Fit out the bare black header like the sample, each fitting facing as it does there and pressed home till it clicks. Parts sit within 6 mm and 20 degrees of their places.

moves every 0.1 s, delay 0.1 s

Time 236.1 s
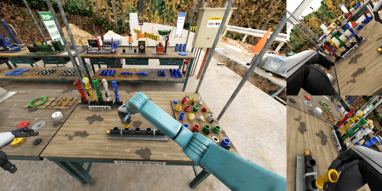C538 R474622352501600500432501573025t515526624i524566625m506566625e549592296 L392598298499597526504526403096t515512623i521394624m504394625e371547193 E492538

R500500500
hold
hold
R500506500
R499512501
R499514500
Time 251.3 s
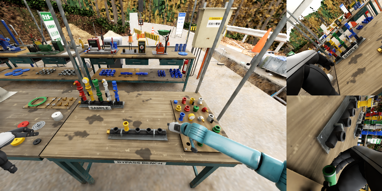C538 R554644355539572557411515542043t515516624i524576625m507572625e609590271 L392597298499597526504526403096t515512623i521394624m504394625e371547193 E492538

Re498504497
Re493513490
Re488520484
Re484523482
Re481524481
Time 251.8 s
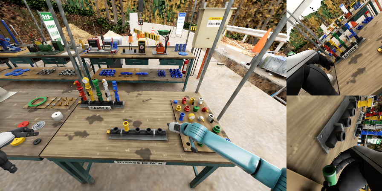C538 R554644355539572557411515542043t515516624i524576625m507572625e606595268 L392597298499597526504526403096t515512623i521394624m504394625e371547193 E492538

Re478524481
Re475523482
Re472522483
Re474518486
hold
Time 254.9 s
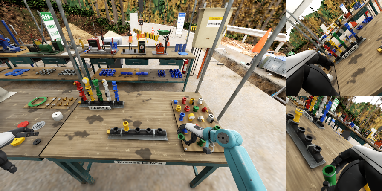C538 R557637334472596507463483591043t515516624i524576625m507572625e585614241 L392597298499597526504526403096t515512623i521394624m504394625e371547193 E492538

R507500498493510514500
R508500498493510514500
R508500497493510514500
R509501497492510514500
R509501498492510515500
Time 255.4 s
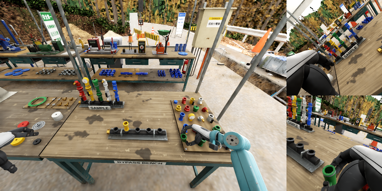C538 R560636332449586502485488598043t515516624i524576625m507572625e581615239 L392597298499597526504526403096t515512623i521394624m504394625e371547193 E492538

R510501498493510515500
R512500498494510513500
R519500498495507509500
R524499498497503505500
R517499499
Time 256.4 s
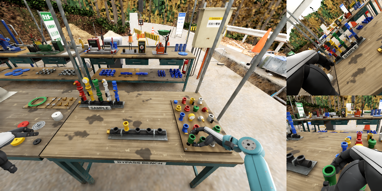C538 R570636331429571502503500600043t515516624i524576625m507572625e583614238 L392597298499597526504526403096t515512623i521394624m504394625e371547193 E492538

R500507502
R500511502
R500512501
R500511501i500492499m499495499
R500509500
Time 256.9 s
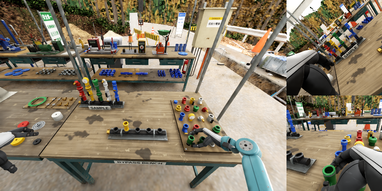C538 R570640332429571502503500600043t515516624i524576625m507572625e582614239 L392597298499597526504526403096t515512623i521394624m504394625e371547193 E492538

R500507500
hold
hold
hold
R499503500t501507499i499496499m500498499
R499505500t500499500i500499500m500499500
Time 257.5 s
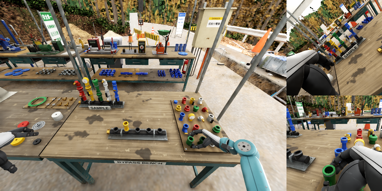C538 R570643332429571502503500600042t515517624i525576626m506572625e582615239 L392597298499597526504526403096t515512623i521394624m504394625e371547193 E492538

R500504500i500501500m500501500
Rt500499500i500502500m500502500
Rt500499500i500503500m500503500
R500500500t500498500i500503500m500503500
Rt500492500i500507500m500511500
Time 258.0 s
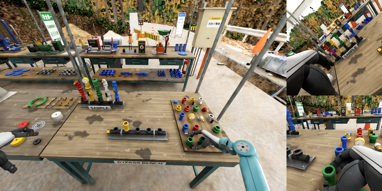C538 R570644332429571502503500600047t515514624i525578626m506574625e582615239 L392597298499597526504526403096t515512623i521394624m504394625e371547193 E492538

R500498500t500493500
R500488500501499499500t500497500i499504500e500500501
R500479500502496497500e504498503
R499481500503492493500
R499489501504489491500t501504500i500498500m500497500
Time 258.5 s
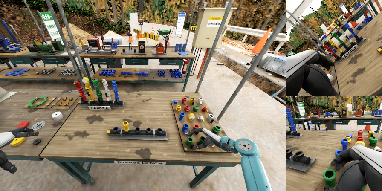C538 R570640332431572502501498600061t515508624i524585626m506584625e582614239 L392597298499597526504526403096t515512623i521394624m504394625e371547193 E492538

R499494501505487490500t501506500i500492500m500495500
R499495501505486489500i500491500
R498495501505486489500t500505500i500495500m500495500
R499495501505487490500t500504500i500497500m500495500
R499496500505487490500t500504500
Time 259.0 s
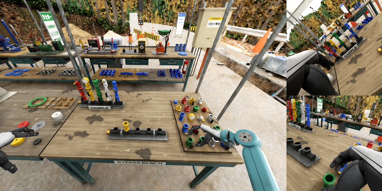C538 R570636332446584494477492597049t515514624i524577626m506579625e589612243 L392598298499597526504526403096t515512623i521394624m504394625e371547194 E492538

R498496500505487489500i500497500m500499500
R498496500505487489500t500501500i500499500m501499500
R498496500505487490500
R498497500505487490500
R498497500505487489500
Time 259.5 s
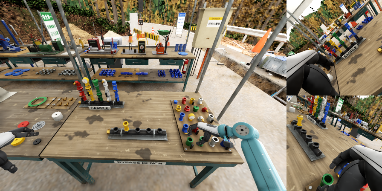C538 R570634332465593492453490588042t516518624i524575626m507575625e595609247 L392598298499597526504526403096t515512623i521394624m504394625e371547194 E492538

R498497500505486489500
R498497501505486489500
R497498502505487490500
R496499502505487490500
R495499502505487489500e503497509
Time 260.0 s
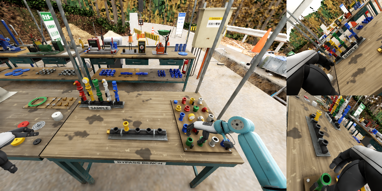C538 R569633332486599495432494573042t516518624i524575626m507575625e599606251 L392598298499597526504526403096t515512623i521394624m504394625e371547193 E492538

R495499502505488490500
R497499502503492494500
R499500501
hold
hold
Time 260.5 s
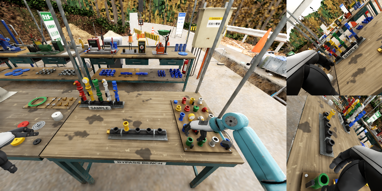C538 R568633333500600500420500560042t516518624i524575626m507575625e601604254 L392597298499597526504526403096t515512623i521394624m504394625e371547193 E492538

hold
R498510500
R497520500
R498522500
R500518501t500503500i500496500m500497500
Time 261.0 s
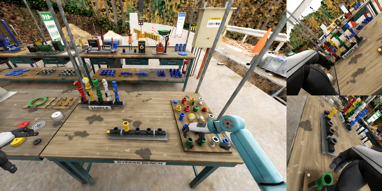C538 R567638333500600500420500560042t516518624i524575626m507575625e600605253 L392597298499597526504526403096t515512623i521394624m504394625e371547193 E492538

R500513501t500505500i500494500m500495500
R500509500i500494500m500495500
R500505500t500505500i500494500m500495500
Rt499504500i500494500m500495500
Rt499504500i500494500m500495500
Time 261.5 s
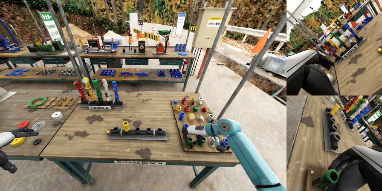C538 R567644334500600500420500560030t516523625i524567626m507569625e598606252 L392597298499597526504526403096t515512623i521394624m504394625e371547193 E492538

Rt499500500i500499500m500495500
Rt501504499i499497499m500499499
Rt501510498i499496499m499498499
Rt502514497i499494498m499497498
Rm499496498
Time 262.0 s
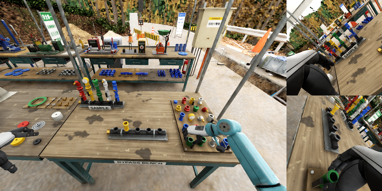C538 R567644334500600500420500560026t515525624i524565626m506566625e598606252 L392597298499597526504526403096t515512623i521394624m504394625e371547193 E492538

Ri499492498m500494498
R499491500t501512497
R498475500t501513497
R487466503
R469468508500501500500e489502520
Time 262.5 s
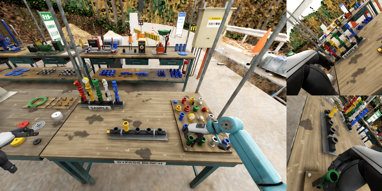C538 R566637334500600500420500560025t515525624i524565626m506566625e599605253 L392597298499597526504526403096t515512623i521394624m504394625e371547193 E492538

R455476511500502500500t501514497m500494498e478506524
R448483512500503500500
R446488513500504500500
R446491513500504500500
R446494513500504501500
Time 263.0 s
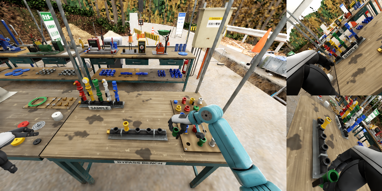C538 R542627340500600500423500564025t515525624i524565626m507566625e589607265 L392597298499597526504526403096t515512623i521394624m504394625e371547194 E492538

R445496513500504501500
R445497513501504500500e458502519
R445497513501504500500e464497520
R444498512500504501500e476489525
R445498513500504501500e484483529
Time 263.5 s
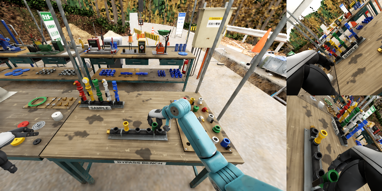C538 R513625346500600500428500570025t515525624i524565626m507566625e569608277 L392597298499597526504526403096t515512623i521394624m504394625e371547193 E492538

R450500512e485482529
R458501510501502500500e487482525
R471501506e491486517
R487500503
hold
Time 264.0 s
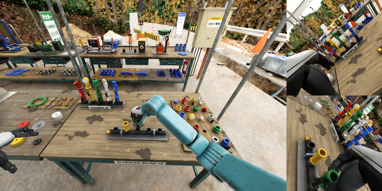C538 R491625351500600500431500573025t515525624i524565626m507566625e562599290 L392598298499597526504526403096t515512623i521394624m504394625e371547193 E492538

R501500500
hold
R500501500
R500506500497501501500e503498503
R499511501496502502500e505495505
R500513501497502501500e504497503
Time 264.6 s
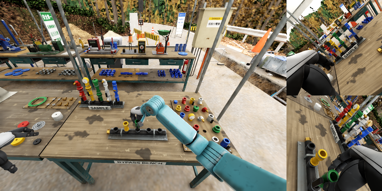C538 R491626351499600499431500573025t515525624i524565626m507566625e562598291 L392597298499597526504526403096t515512623i521394624m504394625e371547194 E492538

R500511501
R500510500
R500508500
R500505500
hold
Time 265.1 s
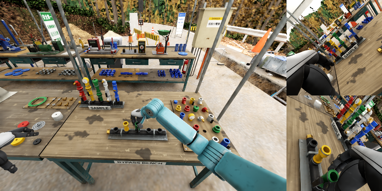C538 R491631352498600496433502574025t515525624i524565626m507566625e563598291 L392597298499597526504526403096t515512623i521394624m504394625e371547193 E492538

hold
hold
R500503500t500507498i499496499m500497499
R500506500t500501500i500499500m500499500
Rt500499500i500501500m500501500
Rt500499500i500502500m500502500
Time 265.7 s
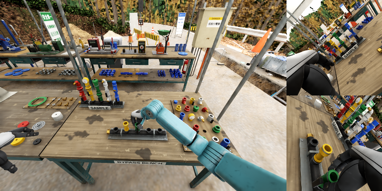C538 R491633352498600496433502574026t515524624i524565626m507566625e563599290 L392597298499597526504526403096t515512623i521394624m504394625e371547193 E492538

R500499499t500498500i500502500m500502500
R500496500t500498500i500503500m500503500
R501487500t500495500i500507500m500505500
R502480499t500498500
R508485492502500499500
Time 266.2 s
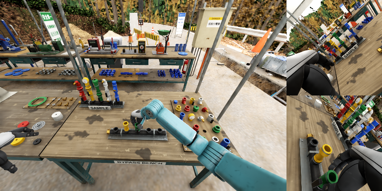C538 R491631351498600496433502574034t515521625i524570626m507571625e563598291 L392597298499597526504526403096t515512623i521394624m504394625e371547193 E492538

R514495485504500499500
R512506487503500499500
R506512494i500500499
R502513499
R503516499
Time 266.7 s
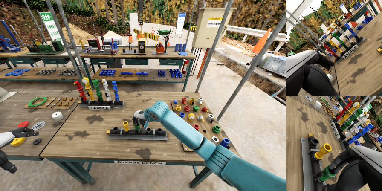C538 R495629347499600501433498574038t515520625i524574626m507573625e568600288 L392597298499597526504526403096t515512623i521394624m504394625e371547194 E492538

R504518498
R505520498
Rm500502502
R505520498i499501502m500503503
hold
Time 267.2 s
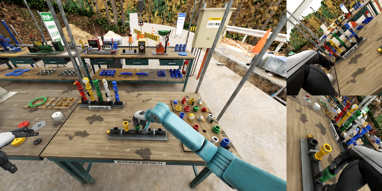C538 R495629348496600503433495574037t515520625i524573624m507572624e569601287 L392598298499597526504526403096t515512623i521394624m504394625e371547194 E492538

Rm500504503
hold
R503513498m500504502
R501501499
R509492501m500504502
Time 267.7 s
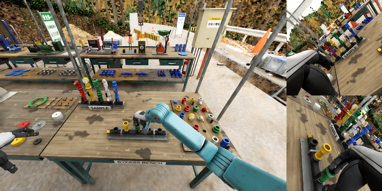C538 R495629348497600503433496574038t515520625i524574626m506573625e569601287 L392597298499597526504526403096t515512623i521394624m504394625e371547194 E492538

R524487503m500503501
R540487503499501499500i500499500m500499500
R551493503500502499500m500497499
R556499504500503500500t500498499i501502499m500499498
R557502504499503500500t500498500
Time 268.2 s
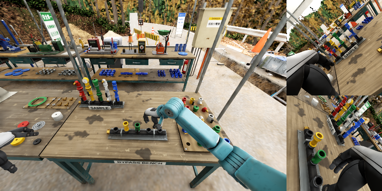C538 R513624348500600501434499575039t515520625i523573626m506574626e580599286 L392597298499597526504526403096t515512623i521394624m504394625e371547193 E492538

R556503503499503500500
R556503503500503500500m500501500
R557503504500504500500
R557504504500504499500
R557505503500504499500
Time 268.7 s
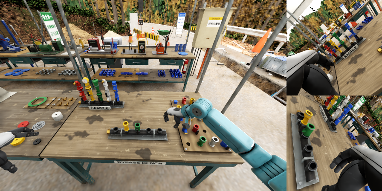C538 R543626350499600500439499579042t515518625i524576625m506575625e600595277 L392597298499597526504526403096t515512623i521394624m504394625e371547193 E492538

R557505503500504500500
R557505504499504500500
R556505504500504500500
R556506503500504500500
R557506503500504499500
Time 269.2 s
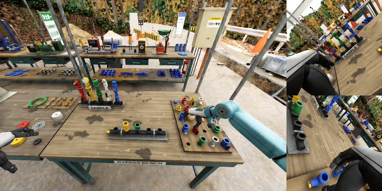C538 R573628352499600500445499583042t515518625i524576625m506575625e614586268 L392597298499597526504526403096t515512623i521394624m504394625e371547193 E492538

R557505504500504499500
R556506504500504500500
R556506503500503500500
R557506503500503499500
R553505503
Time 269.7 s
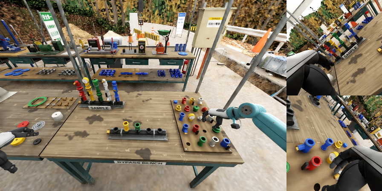C538 R603631354499600500450499587042t515518625i524576625m506575625e621580263 L392597298499597526504526403096t515512623i521394624m504394625e371547193 E492538

R544505503500502500500
R530504502
R513502501
hold
hold
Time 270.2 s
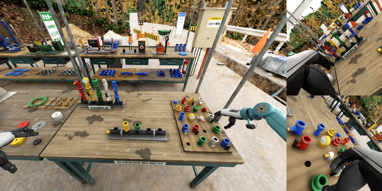C538 R619633355499600501452499588042t515518625i524576625m506575625e621579265 L392597298499597526504526403096t515512623i521394624m504394625e371547193 E492538

R500500500
R500502500
R500511500
R500521500
R500524500
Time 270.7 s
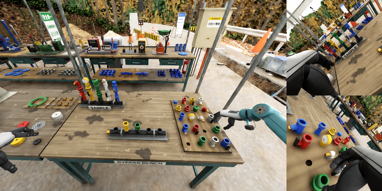C538 R619636355499600500452499588042t515518625i524576625m506575625e620579266 L392597298499597526504526403096t515512623i521394624m504394625e371547194 E492538

R500521500t501504500i500498500m500498500
R500515500t501506500i500495500m500495500
R499510500
R500505500t500505500i500495500m500495500
R500502500t500505500i500496500m500495500
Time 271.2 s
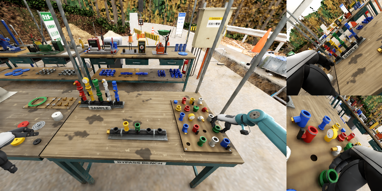C538 R619645355499600500452499588033t515523625i524571625m506571625e617583267 L392597298499597526504526403096t515512623i521394624m504394625e371547193 E492538

Rt500505500i500496500m500495500
Rt500500499i500495500m500495500
Rt500504499i499499500m500499500
Rt500510498i499498499m500498499
Rt501515497i499496499m500496498
hold
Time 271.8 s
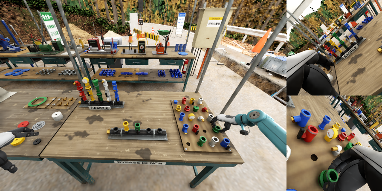C538 R619645355500600501452499588027t515526624i524568625m506567626e617584267 L392597298499597526504526403096t515512623i521394624m504394625e371547193 E492538

Rt501513496i499493498m500493497
R500492500
R499477500t501513497
R491465500
R477462499
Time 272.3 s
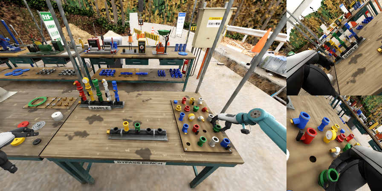C538 R619641355500600500452499588025t515527624i524568625m506567625e618582266 L392597298499597526504526403096t515512623i521394624m504394625e371547193 E492538

R463466499
R454473499
R450480499
R449484499
R447487499
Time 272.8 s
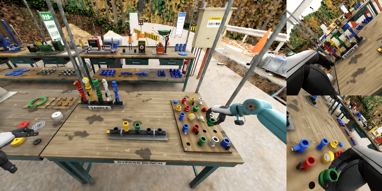C538 R600625354500600500452500588025t515527624i524568625m506567625e622577263 L392597298499597526504526403096t515512623i521394624m504394625e371547194 E492538

R447489499
R447491499
R447492499
R446492499
R446493499
